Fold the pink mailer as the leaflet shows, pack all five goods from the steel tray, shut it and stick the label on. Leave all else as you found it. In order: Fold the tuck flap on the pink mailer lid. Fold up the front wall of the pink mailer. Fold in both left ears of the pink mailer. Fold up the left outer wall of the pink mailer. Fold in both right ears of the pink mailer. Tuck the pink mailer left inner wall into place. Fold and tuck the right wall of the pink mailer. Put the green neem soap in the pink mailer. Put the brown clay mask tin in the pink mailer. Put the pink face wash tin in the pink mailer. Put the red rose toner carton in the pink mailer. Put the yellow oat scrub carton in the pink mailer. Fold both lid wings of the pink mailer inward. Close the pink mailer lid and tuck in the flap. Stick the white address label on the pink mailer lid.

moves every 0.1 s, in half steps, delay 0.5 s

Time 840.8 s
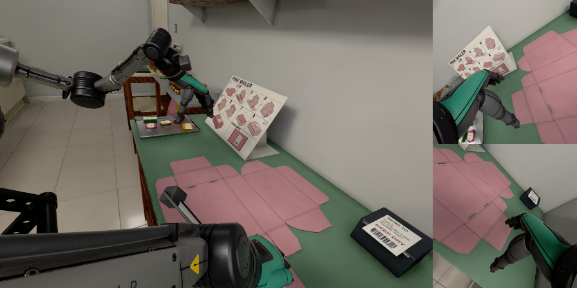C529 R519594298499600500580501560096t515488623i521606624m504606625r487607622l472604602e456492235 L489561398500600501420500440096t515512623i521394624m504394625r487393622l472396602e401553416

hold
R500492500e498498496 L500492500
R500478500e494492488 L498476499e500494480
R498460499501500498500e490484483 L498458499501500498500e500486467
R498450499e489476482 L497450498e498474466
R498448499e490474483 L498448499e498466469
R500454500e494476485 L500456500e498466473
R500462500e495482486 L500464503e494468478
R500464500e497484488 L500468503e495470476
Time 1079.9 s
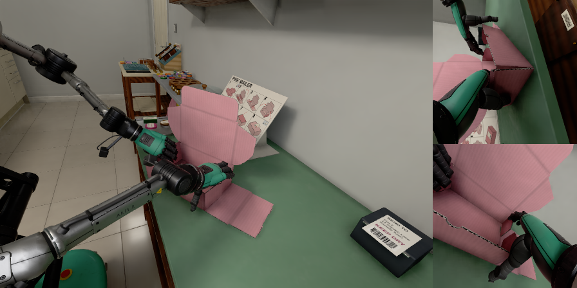C529 R503605367519595526554468578096t515474615i521619616m504623616r488620613l472614595e432557269 L464608408537574556416500555013t515459624i521430625m504432625r487435622l472436609e361542442

L507500498498500499500l500499500
hold
Rm501476507 L507502498500500503500
Rm501476507 L507506498506500509500
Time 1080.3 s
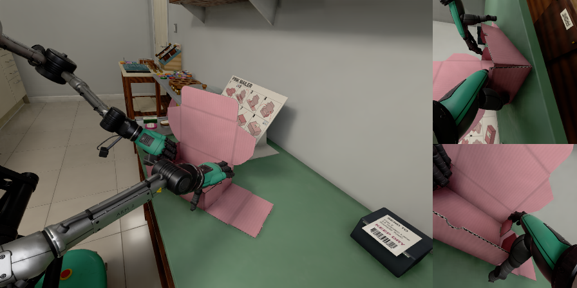C529 R503605367519595526554468578096t515474615i521619616m504622616r488620613l472614595e432557269 L463608408536574556416499555005t515455622i521435624m504435624r488436621l472435609e361542442

L507510498508500513500
L508514496508500513500
Rm500475506 L508518496506500515500
L507522498506500515500
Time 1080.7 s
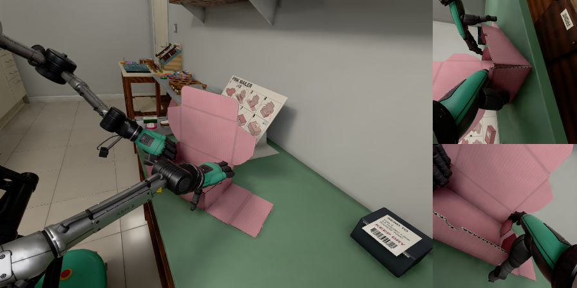C529 R503605367519595526554468578096t515474615i521619616m504621616r488620613l472614595e432557269 L463608408536574556416499555005t515455623i521435624m504435624r487436621l472434609e361542442

L507526498508500516500t505473485i499511496m501504498r500501500l501501500
Rm501474506 L507530498508500516500
L507534498507500518500
Rm501473506 L507536500507500518500
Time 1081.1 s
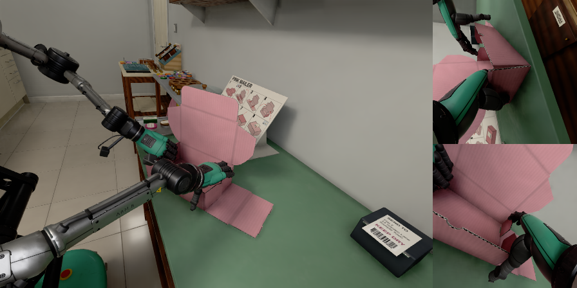C529 R503605367519595526554468578096t515474615i521619616m504622617r488620613l472614595e432557269 L463608408530573561417488554004t514455623i521436624m504437624r487438620l472434609e366541441

L507530500506500515500
L504526501
Rm501472505
hold
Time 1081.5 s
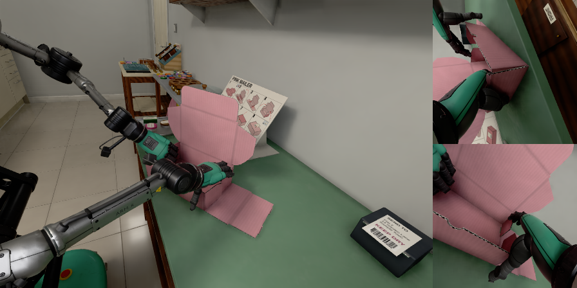C529 R503604367519595526554468578096t515474615i521619616m504622617r488620613l472614595e432557269 L463610408523572566418477553004t511457623i519437623m504438623r487439620l473435609e370541438

hold
Rm501473505
Rm500474505
hold
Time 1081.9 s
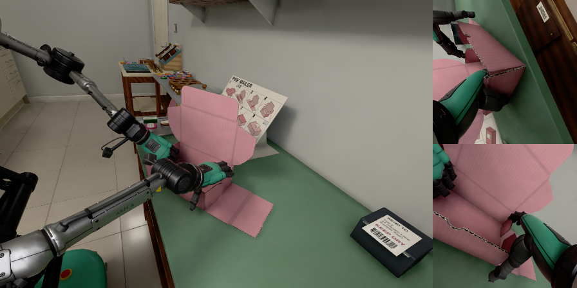C529 R503604367519595526554468578096t515474615i521619616m504622617r488620613l472614595e432557269 L464611408520571568419473553004t511457623i519437623m505439622r487439620l473435609e372541437

hold
Rm500477505
Rm501477506
Rm501483505 Lt507472485i501509498m500502500
Rm501487504 L503518500499500504500t507477490i501506500m500500501
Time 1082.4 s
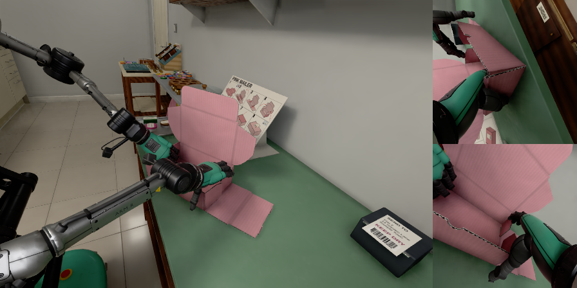C529 R503604367519595526554468578096t515474615i521619616m504618617r488620613l472614595e432557269 L464611408520571568419473553004t511458623i519437623m505439622r487439620l473435609e372541437

Rm500490504 L501506498499500502500t506481492i501503500m500499501r500499501l500499500
Rm500492504 L500498500498500496500t505484494i501503500m500499501
Rm500494504 L500494500493500492500t504487495i501502499r500498501
Rm500496504 L502492501490500487500t503490496
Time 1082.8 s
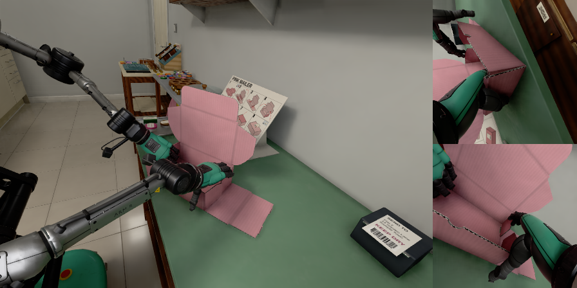C529 R503604367519595526554468578096t515474615i521619616m504609619r488620613l472614595e432557269 L464611408520571568419473553004t511457623i519437623m505439622r487439620l473435609e372541437

Rm500498504 L502492504488500483500t502495498i500503500m500501500e476498515
Rm501501504 L502494504488500483500t501496499i500502500
Rm501503503 L501496506489500482500t501495498m500502499
Rm501501503 L499494504487500480500t500492497
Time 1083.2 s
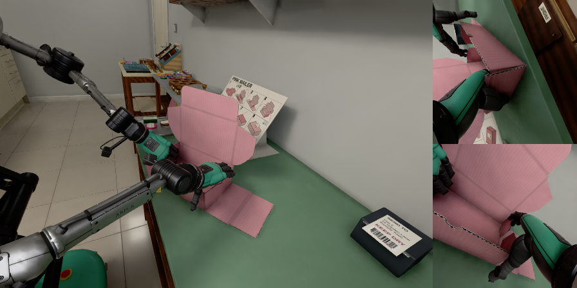C529 R503604366519595526554468578096t515474615i521619616m504608618r488620613l472615595e431557268 L463609408523572566419477553006t513456623i521434624m504436624r487438621l473434609e370541439

Rm502498502 L499494504487500480500t500490496m500501499
Rm502496503 L500496503491502486500t499490496
Rm502493503 L502500501496504492500t499488496r500501500l500501500
hold
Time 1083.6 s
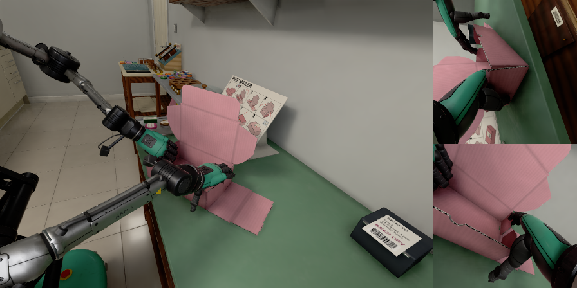C529 R503605366519595526554468578096t515474615i521619616m503615619r488620613l472615594e431557268 L463608408530574560416491554009t514458624i521434625m504435625r487437622l473434609e366541441

Rm502491503 L501500498500502497500t498487496
hold
Rm502490502
Rm502490503 Lt498487495m500502500
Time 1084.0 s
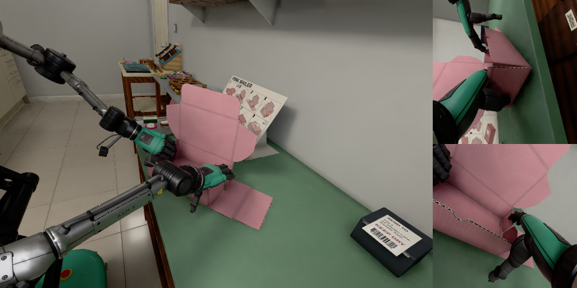C529 R503606366518595525555470578096t515474615i521619616m503623618r488620613l472615594e432557269 L463607409538575555416504553011t514461624i521434624m504435624r487436622l473434609e359542443

Rm502489503 L503504500t499480492i500505499m500504499
L503508500t499478490i499507498r501502499
L503512500t499477490i499507498m500505498r501503499l500501500
Rm501489504 L504514498
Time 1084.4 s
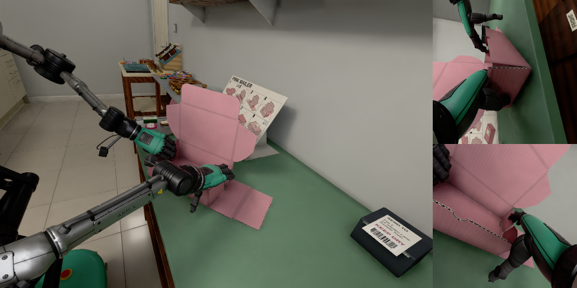C529 R503606366518595525555470578096t515474615i521619616m504622617r488620613l472615594e432557269 L463607409538575554415504553011t514461625i521434624m504435624r487436622l473435609e359543443

L506514495
Rm500490504 L506516495l500501500
Rm500489504 L505520496i500502500m500502500
Rm499490504 L505522496m500501500
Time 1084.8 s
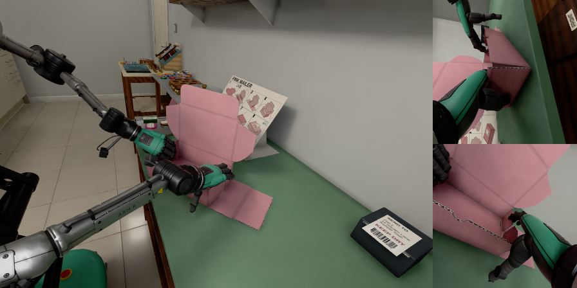C529 R503606367517595524555470578096t515474615i521619616m505621616r488620613l472615594e432557269 L463609409538575554415504553008t514459624i521437624m504437624r488437622l473435609e359543443

L504524498t506477491i501503499r500501500
L506526499
Rm500500501 Li500504499m500502500l500501500
Rm500507497 L498526503
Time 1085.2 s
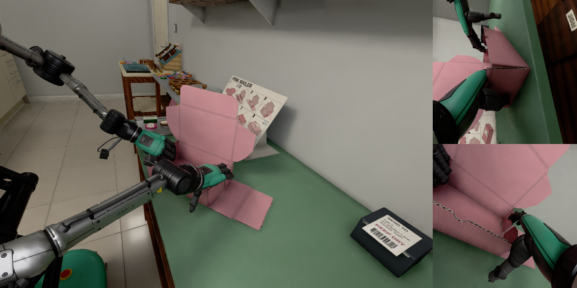C529 R502606367517596524554470578096t515474615i521619616m505620617r488620613l472615594e432557269 L463610409538575554415505553006t511460624i520439623m504439623r488439621l473437609e359544442

Rm500508497
Rm500506497 L499528504
Lm500503499
hold
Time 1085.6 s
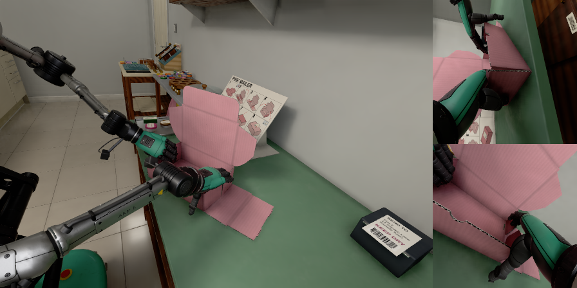C529 R502608366515596522555473579096t515474615i521619616m504611620r488620613l472615594e432557270 L464610408539576552416506554005t510458624i521439623m504438624r488437622l473436609e360544441

hold
Lt507480492i500503499m500502499
L499532504t507482494i500502500
L499536504t506483494i500501500m500501500
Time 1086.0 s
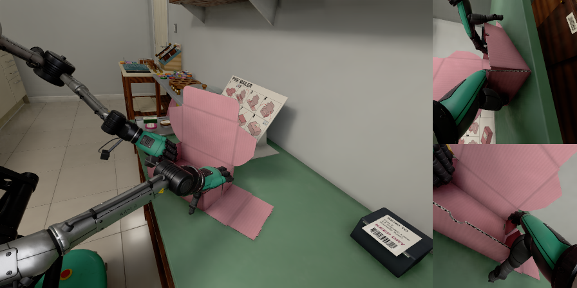C529 R502608366515596522555474579096t515474615i521619616m504619617r488620613l472615594e432557270 L464610408539576552416506554005t510458624i520439624m504438624r488437622l473436610e360544441

L496536505t506484495
L498536506t507484495
L498538506t507485495i501500500m500501500
Lr500502499
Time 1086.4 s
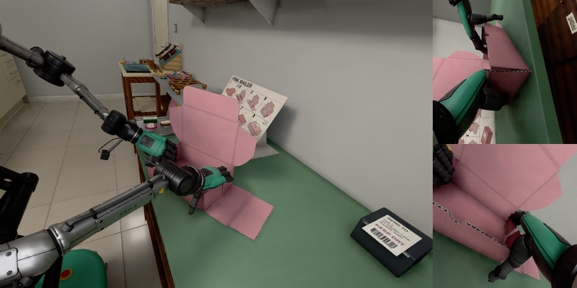C529 R502608366515596522555474579096t515474615i521619616m504620617r488620613l472615594e432557270 L464610408539576552416506554005t510459624i520440624m504438624r488437622l473436610e360544441

Lt507485495
L498538506
Lr500501500
hold
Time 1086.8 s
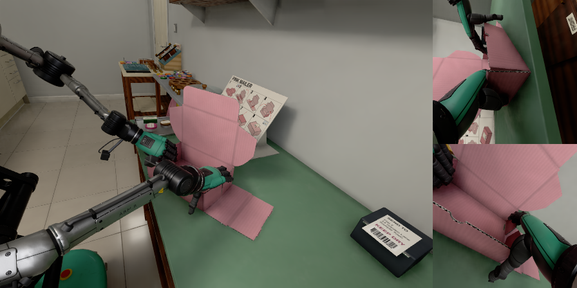C529 R502608366515596522555474579096t515474615i521619616m504620617r488620613l472615594e432557270 L464611407539576552416506554005t509459624i520439624m504438624r488437622l472436610e360544441

L497538508
hold
hold
L498538506
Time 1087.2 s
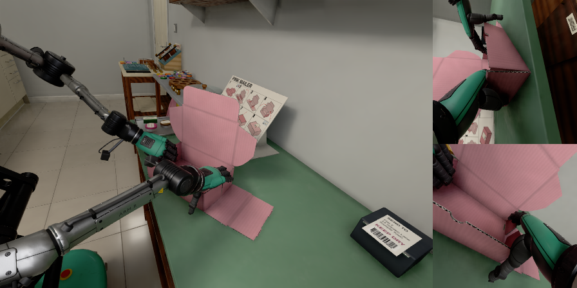C529 R502608366515596522555474579096t515474615i521619616m504620617r488620613l472615594e432557270 L464611407539576552416507554006t509459624i521439624m504438624r488437621l472436610e360545441

hold
hold
hold
hold
hold
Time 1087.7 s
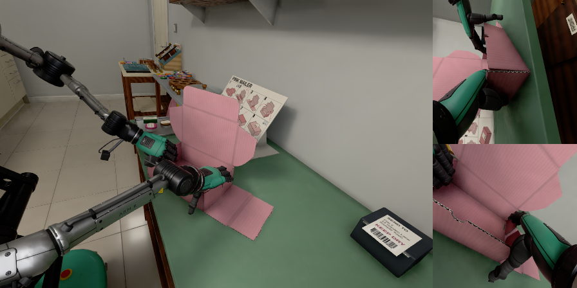C529 R502608366515596522555474579096t515474615i521619616m504620617r488620613l472615594e432557270 L464611407539576551416507554006t509459624i521439624m504438625r488437622l472436610e360545441

hold
hold
hold
hold
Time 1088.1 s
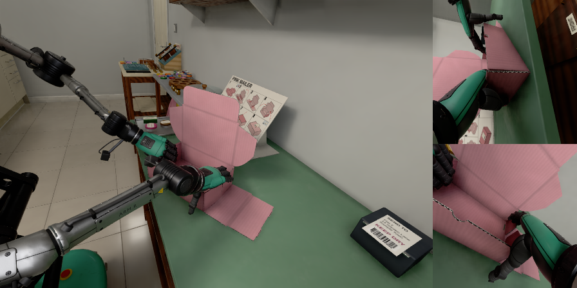C529 R502608366515596522555474579096t515474615i521619616m504620617r488620613l472615594e432557270 L464611407539576552416506554006t509459624i521439624m504438625r488437622l472436610e360545441

hold
R501478498 L500530503509502504500t508482494i499501499m500501499r500502499
R497454490 L500522500512504511500t509472488i499507497m500504498r500504499
R492446471502508497500 L500516500516504512500t510467483i499510496m500506497
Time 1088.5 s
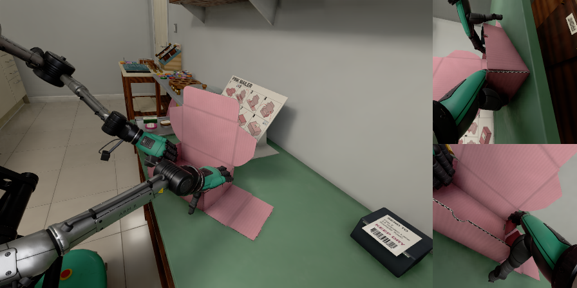C529 R502608366515596522555474579096t515474615i521619616m504620617r488620613l472615594e432557270 L464611407539576552416506554006t509459624i521439624m504438625r488437622l472436610e360545441

R485448454508516493500 L498510499517504510500i500511496
R474456438511524488500 L498510499514502505500t510468483l500502499
R466464429512528487500 L498512499509502502500t509469484i500512496m501507498r500505498
R451474428511530486500 L493510502507504500500
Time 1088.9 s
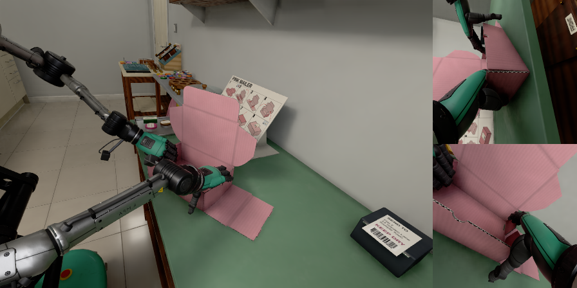C529 R502604365515596522555474579096t515474615i521619616m504620617r488620613l472615594e432556267 L465611407537577552416503555005t509458624i521439624m504438624r488437622l472436610e362543441

R441482428512530484500 L488510503506508499500i499513496
R439490429512530484500 L484512505504512501500
R437498430511530486500 L478512509504514501500
R443522432510528487500 L477512510504516498500
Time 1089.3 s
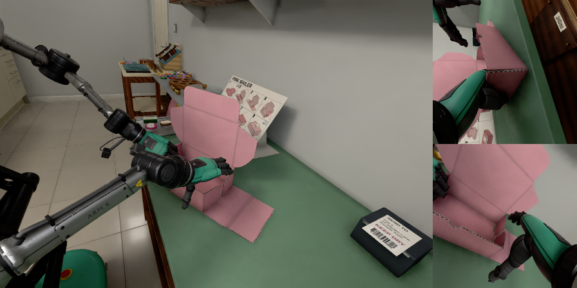C529 R498593354524594525563465569096t515474615i521619616m504620617r488620613l472615594e421558254 L465611407534576556418495557004t510456623i521438624m504437624r487437622l472438609e364542441

R453540439508524489500 L476512512504520498500t506469484i499515495m500508497r501503499
R472532464 L475512514504522498500
R490516487 L473512512503522500500
L475512514503522500500i500516494m500507497r500501500
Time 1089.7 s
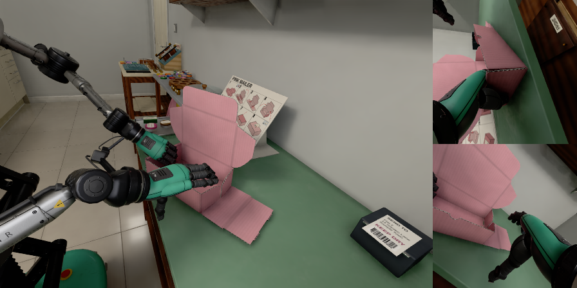C529 R488589341539588527571453552096t515474615i521619616m504620617r488620613l472615594e401562247 L464611407537575555421494561004t511456624i521437624m505437625r487438621l472438609e363541443

R502504501499502502500 L475510514504522498500
L474510515504522498500
L475510514503522500500t504470484
L478512513503518500500
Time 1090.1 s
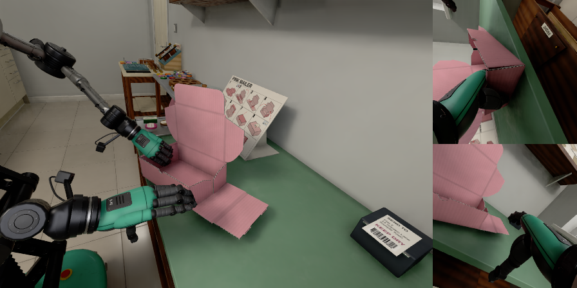C529 R478594328550583525574444537096t515474615i521619616m504620617r488620613l472615594e375564249 L459611408545575548432494573004t512456624i520436625m505438625r488440621l472439609e357536447

R500500500 L482510511503516500500
L483510510503514500500
L486510509503510500500
L490510510503506500500
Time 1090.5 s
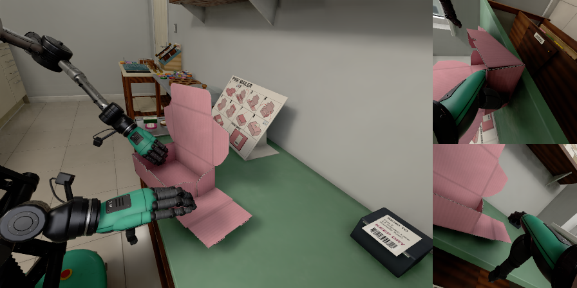C529 R479594328549584525575445537096t515474615i521619616m504620617r488620613l472615594e375565250 L455611409552575541443494582004t512456624i521436624m504438625r488440621l472439609e354533450

hold
hold
Lt504470484
hold
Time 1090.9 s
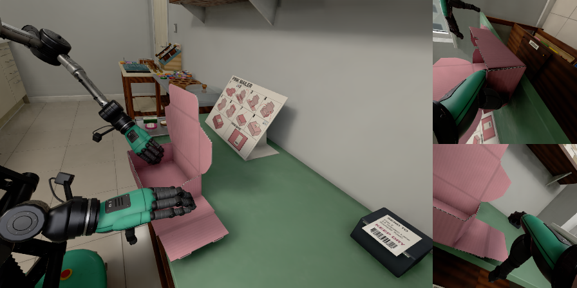C529 R478594328549584525575445537096t515474615i521619616m504620617r488620613l472615594e374565250 L452611410557575534454494589004t511456624i521436624m504437625r488439621l472439609e353527453

hold
R499498502
hold
hold
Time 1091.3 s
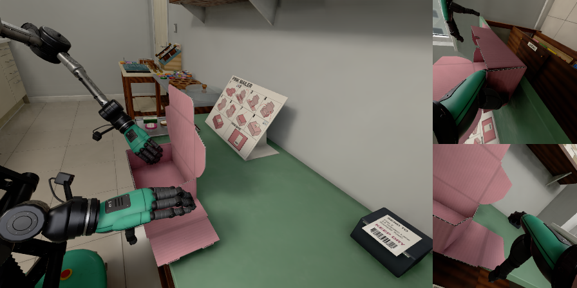C529 R478594328549584525575445537096t515474615i521619616m504620617r488620613l472615594e375565250 L451611411557575534456494590004t511456624i521436624m504437625r488438621l472439609e353526453

R500500500 Lt503471484m500508496
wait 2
L498512506507500500500t503472486m500508497
L498514506510500503500t503473486i499515495
L495514506512500504500t503474487i499514495m500507497
L497516508512500504500
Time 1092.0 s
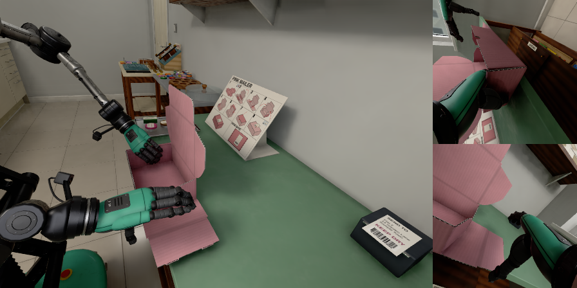C529 R478594328549584525575445537096t515474615i521619616m504620617r488620613l472615594e374565249 L451611411557575534456494590004t511456623i521436624m504437624r488438621l472439609e353526453

L497518508512500504500r501502500
L497520508512500504500t502475488m501507498
hold
Lt508473487i500511497m500506498r500504499
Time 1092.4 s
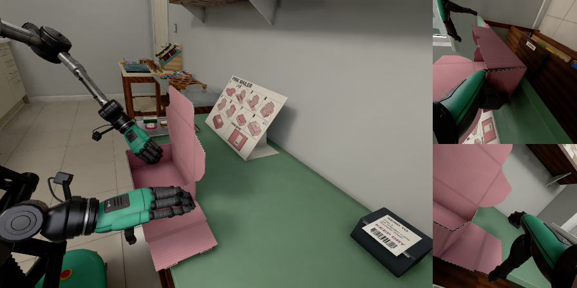C529 R478594328549584525575445537096t515474615i521619616m504620617r488620613l472615594e374565249 L451611410556575536456490589004t510456623i521437624m504437624r487438621l472439609e354526453

hold
hold
Ri500499501
Rt500503502i500496503m500498502r500499501
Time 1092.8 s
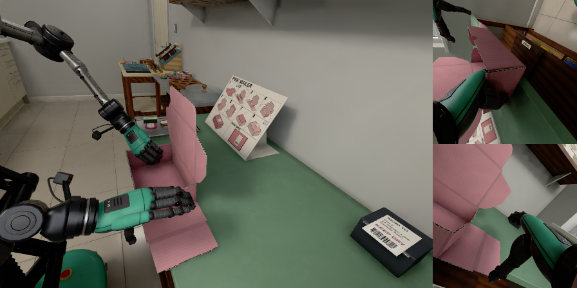C529 R478594328549583525575445537096t515474615i521619616m504620617r488620613l472615594e374565249 L451611410554574540457483589004t510456623i521436624m504437624r488439622l472439609e357525453

Rt501507505i500490507m500494505r500496503l500499501
Rt499511507i500489507m500490507r500492505l500495504
Rt499511506i500488506m500489506r499492505l500493506
Rt500508504i500494503m500492504r500492505l500491506
Rr500493504l500493505
hold
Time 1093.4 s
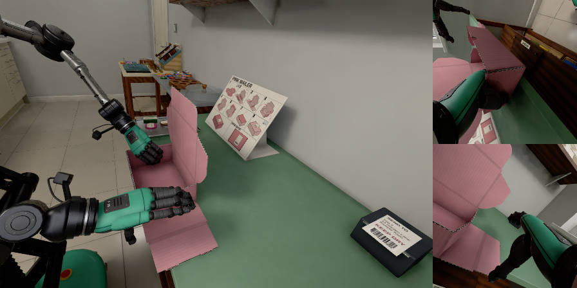C529 R478594328549584525575445537096t515475616i521617617m504619618r488620614l472615594e374565249 L451611410554574540457483589004t511456624i521436624m504438624r488439622l472439609e357524453

hold
R493514482506498485500t500510501i500495501m500494500r500494500l500496503
R483530462514498471500t500515501i500490500m500488500r500489500l500492504
R477540455515498466500t499515501i500489500m500487500r500489500l501492504
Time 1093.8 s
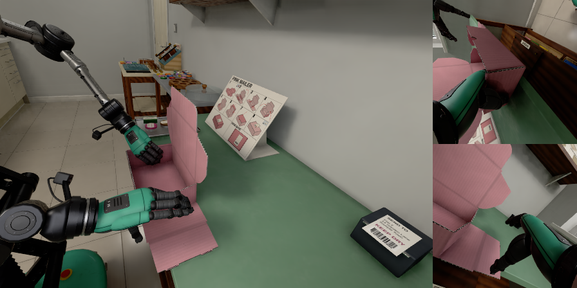C529 R478594328549583525575445537096t515487623i521606624m504607625r487611620l472607600e374565249 L451611410554574540457483589004t511456624i521436624m504438624r488439622l472439609e357524453

R477540458515498466500t499512500m499487500r500488500l501494503
R482546464513498472500t500506500i500492499m499488500r500488500l500494503
R489554472510498480500t500506500i500495500m500495500r500490500l500492503
R500556483i500494500m500495500r500495500l500491502
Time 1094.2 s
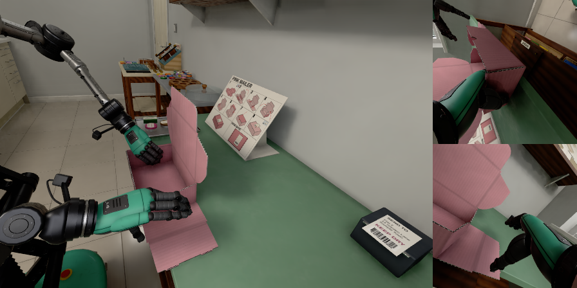C529 R478595326553581527572441536096t516490624i521603625m504606625r488606622l472604603e371564250 L451611410554574540457483589004t511456624i521436624m504438624r488440622l472439609e357524453

R512554497t500503500i500498500m500499500r500498500l500495501
R526534509500500500500t500511499i500495500m500497500l500498500
R538510516t500502500i500498500m500499500
R543488520500500503500t500509500i500494500m500496500
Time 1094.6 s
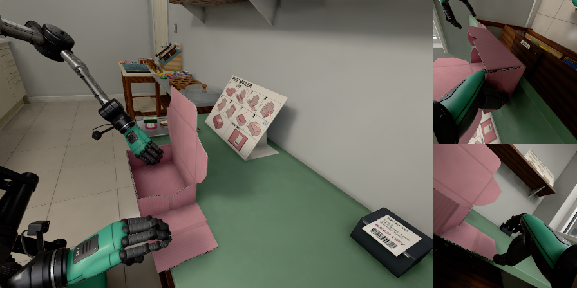C529 R473604317570561536554421528066t515507624i521589625m504587625r488588622l472593608e354566268 L451611410554574540457483589004t511456624i521436624m504438624r488439622l472439609e358524453

R537470521502500504500t500495500i501500500m500499500
R525444516511500506500t500495500i500501500
R512428511519500512500t500493500m500501500
R502424514525500516500t500496500i500501500
